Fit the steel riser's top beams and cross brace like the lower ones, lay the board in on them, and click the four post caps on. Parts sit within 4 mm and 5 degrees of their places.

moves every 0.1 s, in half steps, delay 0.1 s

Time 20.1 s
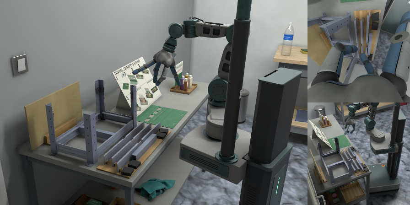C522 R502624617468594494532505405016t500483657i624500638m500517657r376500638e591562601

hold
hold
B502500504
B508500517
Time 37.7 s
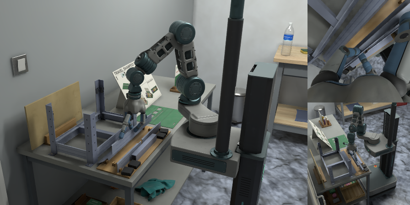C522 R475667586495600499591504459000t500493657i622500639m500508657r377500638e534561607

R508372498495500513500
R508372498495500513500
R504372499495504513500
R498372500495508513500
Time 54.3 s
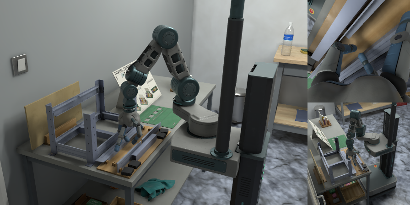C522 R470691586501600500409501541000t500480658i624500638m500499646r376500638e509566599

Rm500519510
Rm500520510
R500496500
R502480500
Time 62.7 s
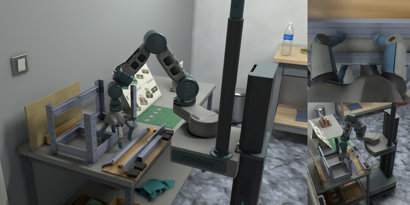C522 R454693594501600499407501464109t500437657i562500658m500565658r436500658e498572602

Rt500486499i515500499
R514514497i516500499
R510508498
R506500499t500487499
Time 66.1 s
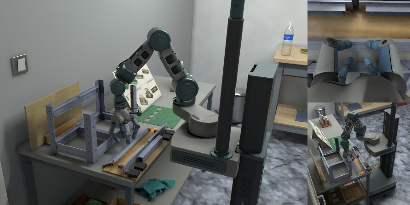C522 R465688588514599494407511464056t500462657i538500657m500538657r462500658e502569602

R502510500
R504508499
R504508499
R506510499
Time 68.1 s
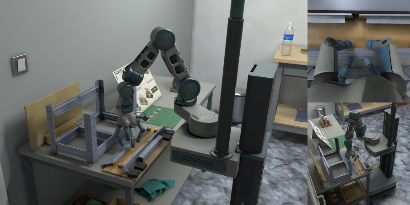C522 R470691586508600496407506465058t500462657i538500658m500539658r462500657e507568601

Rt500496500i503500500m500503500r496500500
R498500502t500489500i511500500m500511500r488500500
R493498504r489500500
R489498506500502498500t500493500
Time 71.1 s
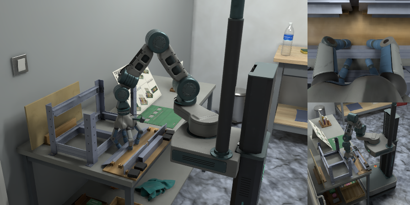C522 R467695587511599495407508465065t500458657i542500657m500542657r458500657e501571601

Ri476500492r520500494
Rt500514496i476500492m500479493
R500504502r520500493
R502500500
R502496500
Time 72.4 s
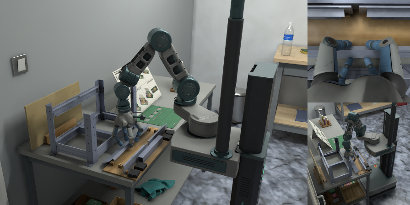C522 R468691587511599495407509465058t500461656i539500657m500538656r463500656e503569601

hold
R502498500502500502500
R504498499503500504500
R508498498504500509500
R512498498505500513500
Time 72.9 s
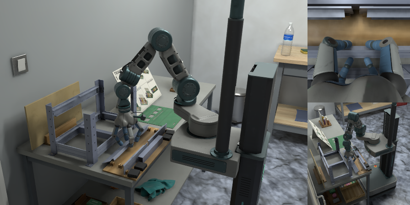C522 R468691587509599496406507465058t500461656i539500657m500538656r463500656e505569601

R516496497505500515500
R516496497507500515500
R514498497508500517500
R512500498508500517500e529496494
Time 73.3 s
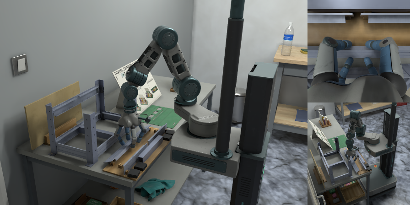C522 R471691587498600501406498466057t500461656i539500657m500538656r463500656e512566599

R512504498507500515500e525500493
R509504496505500513500e519502492
R503502495504500509500e517504494
hold
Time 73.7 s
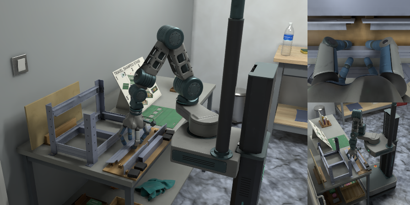C522 R472692586487599505407490465057t500461656i539500657m500538656r463500656e516566598

R504498501500500502500i477501492m499478492r521501493
R502500500
hold
hold
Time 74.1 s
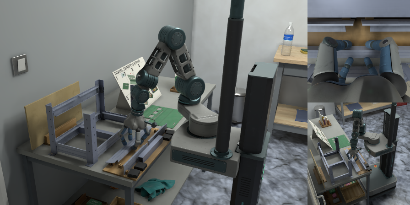C522 R473692586486599506407489465057t500461656i539500657m500537656r463500656e517566598

hold
R500500500i477501492m499478492r521501492
R500502500t500510497i482501494m499483494r516501494e504506501
R500502500500500502500t500503499i494500498m500494498r505500498e504506499
Rt500499500i501500500m500501500r499500500e506502501
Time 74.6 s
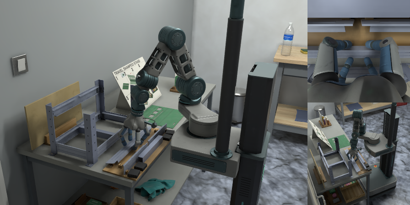C522 R473692586485599506407488465058t500461656i539500657m500538657r463500656e517567597

Rt500497500i503500500m500503500r497500500
Rt500495500i505500500m500505500r495500500
Rt500486501i514500501m500516501r484500501
Rt500488501m500516500r482500500
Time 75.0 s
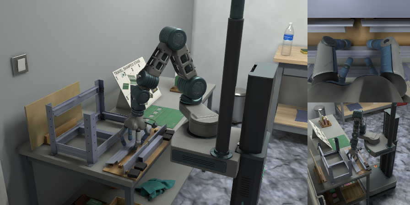C522 R473692586485599506407488465071t500454656i545500657m500544657r456500657e518567598

Rt500493501i508500500m500511500r483500500
Ri503500500m500503500r492500500
Rt500498501r501500501
Rr504500501
R498502500499500496500
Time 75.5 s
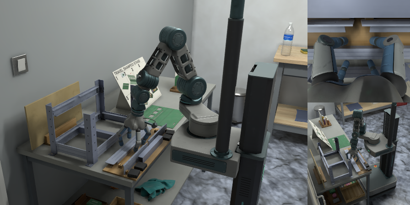C522 R473692586485599506407488465087t500448657i553500657m500554657r443500657e518567598

R498502500498500492500t500497500r502500500
R498502500496500489500
R496502501493500487500r501500500
R496500501494500489500t500501500
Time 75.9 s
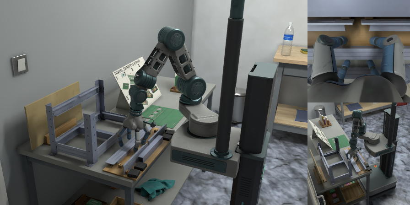C522 R473693586492600504406494466090t500445658i553500657m500554657r446500657e515568599

R496500501496500493500
hold
R500500500500500498500
hold
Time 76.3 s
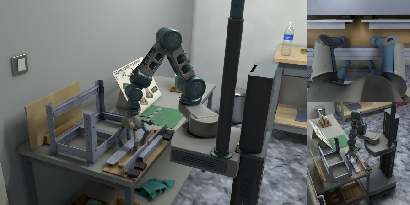C522 R472693586496600502406497466089t500446658i553500657m500554657r446500658e513568599

R500500500
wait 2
R496500501
R495500503t500505500i495500500m500495500r505500500
hold
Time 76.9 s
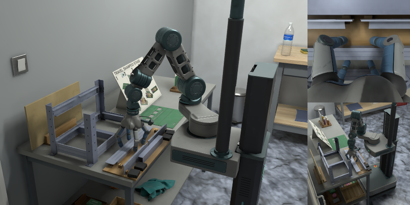C522 R472693586497600502406497466088t500446658i553500657m500553657r446500658e513569599

Rt500505500i495500500m500495500r505500500
Rt500505500i495500500m500495500r505500500
Rt500505500i495500500m500495500r505500500
Rt500505500i495500500m500495500r505500500
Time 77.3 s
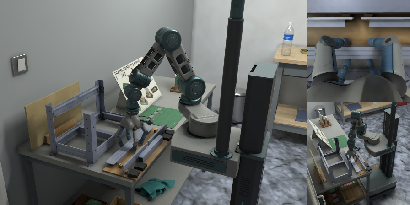C522 R471693587497600502406497466075t500453658i547500657m500547657r452500658e513569600

Rt500505500i495500500m500495500r505500500
Rt500505500i495500500m500499500r505500500
Rt500501500i499500500r501500500
Rt500508498i488500497m500488497r512500497
Rt500515495i477500492m500475492r524500492
Rt500521492i469500488m500467488r532500487
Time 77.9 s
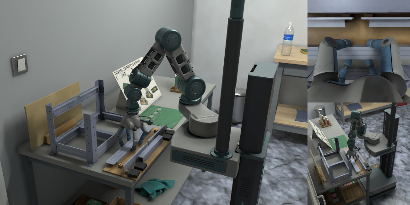C522 R471693587497600502406497466065t500458657i542500657m500543657r457500658e513569600

Rm500470489r530500488
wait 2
R500500500
R500498500
R500492500
R500484500
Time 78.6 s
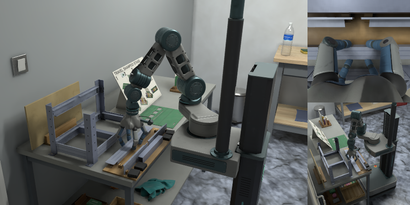C522 R471692587497600501406497466062t500460657i541500657m500541657r459500657e513568600

R500472500
R500464500
R500466500
R500474500
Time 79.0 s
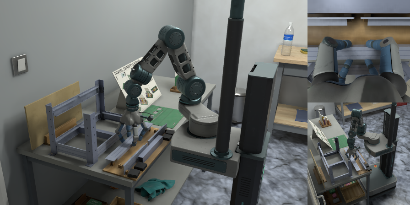C522 R472686587497600502406497466062t500460657i541500657m500541657r459500657e518566601

R500484500
R500492500
hold
hold
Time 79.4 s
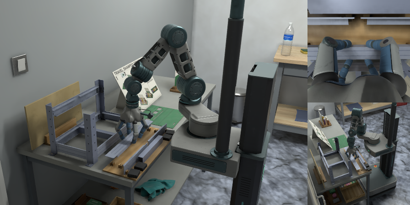C522 R471684587497600502406497466062t500460657i541500657m500541657r459500657e519565602

hold
R502482500500500502500
R504462497503500505500
R505430497504500509500
R505404497507498513500
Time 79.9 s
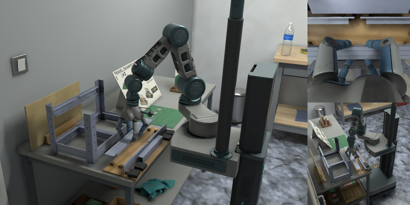C522 R472679586494600503406495466062t500460657i541500657m500541657r459500657e526563604

R506386499508498517500
R504378499508498519500
R500374500510500520500
R496374501510500520500
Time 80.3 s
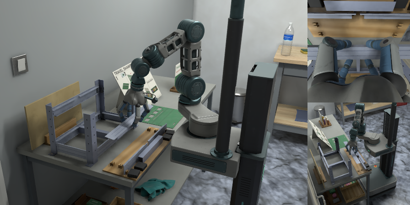C522 R472654586481598508408485464062t500460657i541500657m500541657r459500657e544560612

R488376502510500520500
R477380509511500522500e503502516
R455398519511500526500
R431422532514502528500
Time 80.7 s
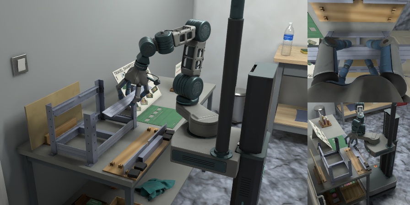C522 R467626589463592515412471462062t500460656i541500657m500541657r459500657e547561617

R411454543514502528500
R405480544513500524500
R428494535510500518500
R452498524507500513500t500517495i472499488m501475490r524499491
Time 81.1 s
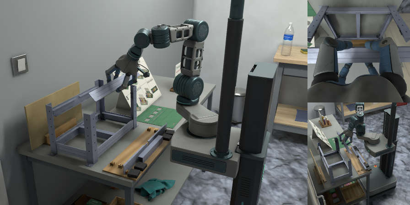C522 R451620597450584522417461460053t500463655i537500656m500536656r464500655e543561612

R476500513
R493500504503500504500
hold
R500498500500500502500
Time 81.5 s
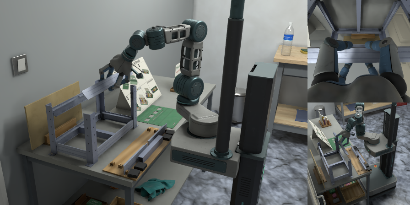C522 R446620599447581524419459459053t500464656i537500656m500536656r464500656e542561611

hold
B499500500
B493500500
Ri472499488m501475490r525499490 B480500500
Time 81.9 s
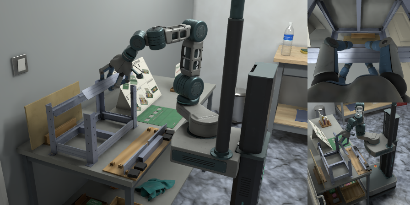C522 R447620599447581524419459459053t500464656i537500656m500536656r464500656e543561611

Ri472499488m501475490r525499490 B466500500
Ri472499488m501475490r524499490 B455500500
Ri472499488m501475490r524499490 B447500500
Ri472499488m502475490r524499490 B441500500
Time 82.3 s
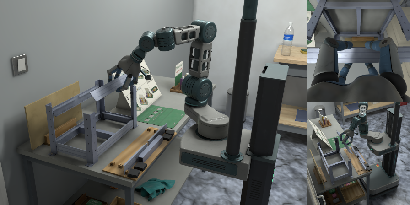C522 R461620592447581524419458459053t500464656i537500656m500536656r464500656e560561603

Ri472498488m502475490r524498490 B439500499
Ri472498488m502475490r524498490 B442500499
Ri472498488m502475490r524498490 B448500499
Ri472498488m502475490r524498491 B456500500
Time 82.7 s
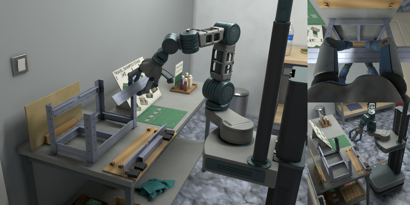C522 R485620581446581524419458459053t500464656i537500656m500536656r464500656e583561593

Ri472498488m502475490r524498491 B467500500
R498500500i472498488m502475490r524498491 B481500500
Ri472498488m502475490r524498490
Ri472498488m502475490r524498490
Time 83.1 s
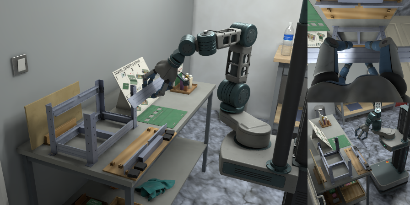C522 R496620576446581524419458459053t500464656i537500656m500536656r464500656e592561589

Ri472498488m502475490r524498490
Ri472498488m502475490r524498490
Ri472498488m502475490r524498490
Ri472498488m502475490r524498491
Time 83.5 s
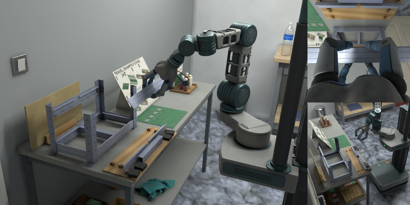C522 R496620577446581524419458459053t500464656i537500656m500536656r464500656e592561589

Ri472498488m502476490r524498491
Ri472498488m502476490r524498491
Ri472498487m502476490r524497490
Ri472497487m503476490r524497490
Ri472497487m503476490r524497490
R489498504503500505500i472497488m503476490r524497491
R470498512504500511500i472497488m503476490r524497491
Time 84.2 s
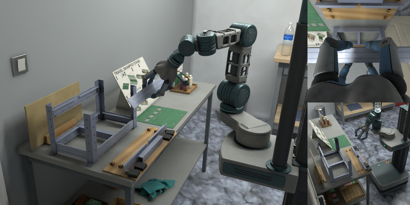C522 R495620577446581524419458459053t500464656i537500656m500536656r464500656e591561589

R440500526511500522500i472497487m503476490r524497490
R414502540515500534500i472497487m503476490r524497490
R395504548519500541500i472497487m503476490r524497490
R386504550519500545500i472497488m503476491r524497491
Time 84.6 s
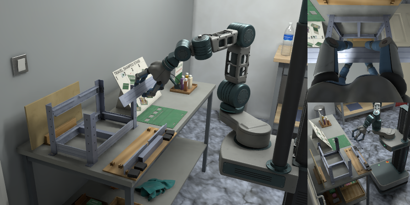C522 R480620583433567531428448455053t500464656i537500656m500536656r464500656e585561585

R382510551519498545500i471497488m503476491r524497491
R384516550517498543500i471497488m503476491r524497491
R405532544513498536500i471497488m503476491r524497491
R433552530512500528500i471497487m503476490r524497491
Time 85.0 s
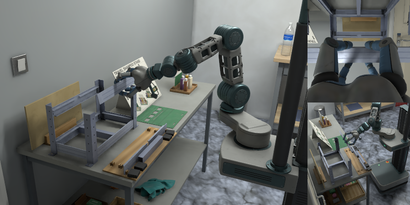C522 R453624595415537538447434446053t500464656i536500656m500536656r464500656e567564579

R466564515508500521500i472497487m503476490r524497491
R490566502507498513500i472497488m503476491r524497491e445540479
R504556499504498509500i472497488m503476491r524497491e464536485
R506542499i471497487m503476490r524497491
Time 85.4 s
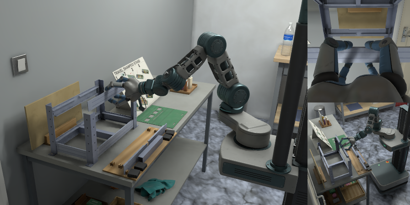C522 R449635597412526539455432443053t500464656i536500656m500536656r464500656e555572575

R504526497500500502500i471497487m503476490r524497491
R502512498i472497488m503476491r524497491
Ri472497488m503476491r524497491
Ri472497488m503476491r523497491
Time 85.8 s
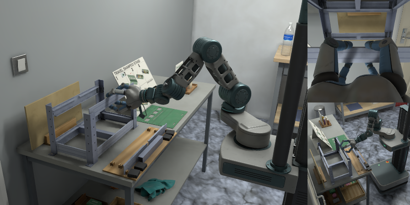C522 R450640597411524539456431443053t500464656i536500656m500536656r464500656e553574574

R500500500t500517494i472497488m503476491r523497491
Ri472497488m503476491r523497491
Ri472497488m503476491r523497491
R504506499i472497487m503477491r523496491
R507514496502500502500i472497487m503477491r523496491
R507524496i471497487m503477491r523496491
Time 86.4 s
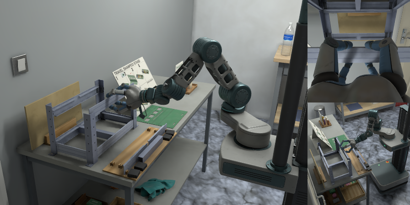C522 R450642597411524539456431442053t500464656i536500656m500536656r464500656e552575573

R505528497i471497487m503477491r523496491
R502530500i472496488m503477491r523496491
R502530500i472496488m503477491r523496491
R500528500i472496488m503477491r523496491
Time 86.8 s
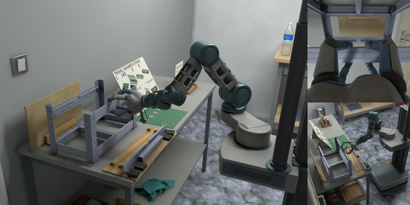C522 R451647597411524539456431442053t500464656i536500656m500536656r464500656e548579571

R500522500i471496487m503477491r523496491
R500516500i472496487m504477491r523496491
R500508500i472496487m504477491r523496491
R500502500i470496486m504477491r523496491
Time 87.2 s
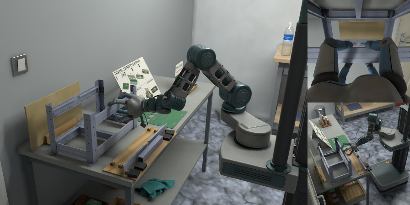C522 R451652596411523539457431442053t500464656i536500656m500536656r464500656e546582569

Ri471496487m504477491r523496491
Ri471496487m504477491r523496491
Ri471496487m504477491r523496491
Rt500517494i471496487m504477491r523496491
R500502500i471496487m504477491r523496491
R500500500i471496486m504477491r523496491
Ri470496486m504477491r523496491
Ri471496487m504477491r523496491
Ri472496488m504477491r523496491
Ri472496487m504477491r523496491
Ri471496487m504477491r523496491
Ri471496487m504477491r523496491
Ri472496487m504477491r523496491
Ri472496487m504477491r523496491
Rt500510497i484498494m502487496r513498496
Rt500501500i498500500m500499500r501500500
Rt500498500i502500500m500502500r498500500
Rt500496500i503500500m500504500r496500500
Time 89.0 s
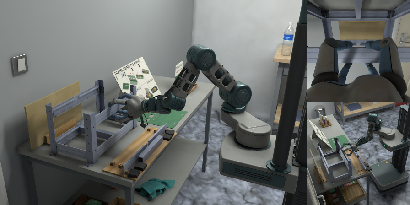C522 R451652596411524539456431442058t500462656i539500657m500538656r462500656e546582570

Rt500491500i509500500m500509500r491500500
Rt500480500i520500500m500520500r479500500
Rt500483501i518500501m500518501r482500501
Rt500490501i511500501m500511501r489500501
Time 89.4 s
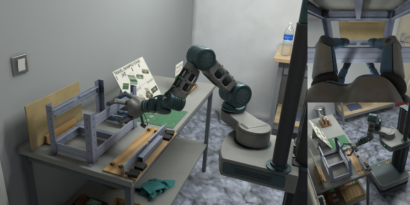C522 R451652596411524539456431442090t500445657i554500657m500554657r446500657e546582570

hold
hold
R506498499
R513492495
R528486488
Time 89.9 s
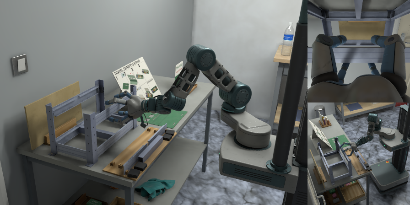C522 R452651596411524539456431442096t500442658i558500658m500557657r442500658e547581569

R545484481
R562484473497500496500
R572484465494500491500
R580484453487500478500t500511500i489500500m500489500r511500500
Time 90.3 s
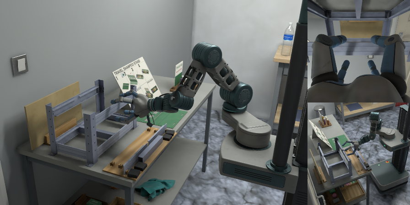C522 R462648591411526538455431443096t500442658i558500658m500557657r442500658e557575567

R590488441480500461500t500512500i488500500m500488500r512500500
R597494427474496450500t500512500i488500500m500488500r512500500
R600500418471494449500t500512500i488500500m500488500r512500500
R597502417472494453500t500512500i487500500m500488500r513500500
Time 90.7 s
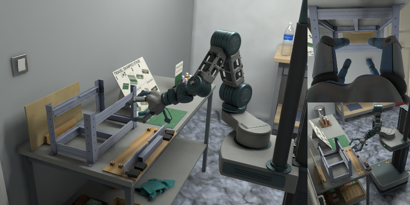C522 R482647578421554531438437452072t500455658i546500658m500546658r454500658e579562577

R593504414473494457500t500512500i487500500m500488500r513500500
R592506410473494459500t500511500i488500500m500488500r512500500
R590506410474494460500t500506498i491500497m500491497r509500497
R588506413474494462500t500504500i496500500m500497500r504500500e529500521
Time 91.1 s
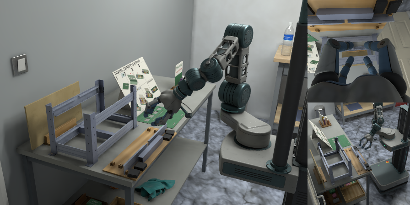C522 R502648559441579515423450460043t500470658i531500658m500531658r469500658e589561586

R585506415474494464500t500506498i491500497m500492497r509500497
R573506428478494470500t500513495i481500492m500482493r519500492
R551504449483496479500t500501500i498500500m500498500r502500500
R529502470491498487500t500495502i507500503m500505503r493500503
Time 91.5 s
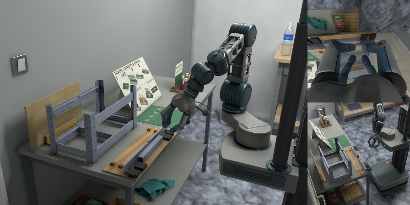C522 R519650543459591499415461465020t500480654i518500653m500519653r482500653e592561589

R514502487496498493500i511500505r489500505
hold
hold
hold
